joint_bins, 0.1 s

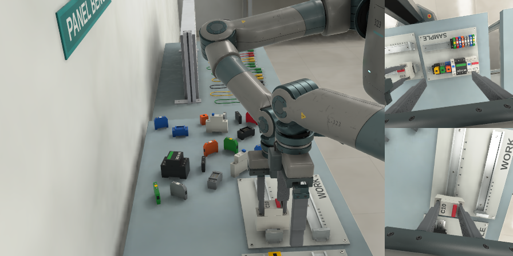R joints 84 6 -111 110 -104 72 -153, 439 59 95, 0 0 -100, -98 17 0, 48. L joints 96 56 -99 127 89 -84 60, 484 275 247, 0 0 -100, 18 98 0, 128. Torso joints 855. Base. Camera 766 928 834, -13 -87 -47, -98 18 -6

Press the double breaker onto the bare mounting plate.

128 128 128 128 128 128 128 74 128 128 128 128 128 128 128 255 128 128 128 128
